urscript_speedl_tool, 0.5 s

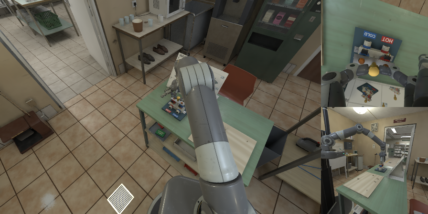R 127 761 683, 0 100 0, -88 0 47, 19, tips 0 -24 157, 30 112 167, 0 18 159, -30 114 166. Base. Camera 878, 0 78 63, 100 0 0

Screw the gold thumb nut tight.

speedl(in_tool([-0.003, -0.002, 0.001, 0.00, 0.01, 2.15]), a=5)
rq_move(248)
set_thumb([0.000, 0.000, 0.000])
set_index([0.000, -0.016, 0.009])
set_middle([0.000, 0.000, 0.000])
set_ring([0.000, -0.022, 0.013])
set_base([0.000, 0.000, 0.000])
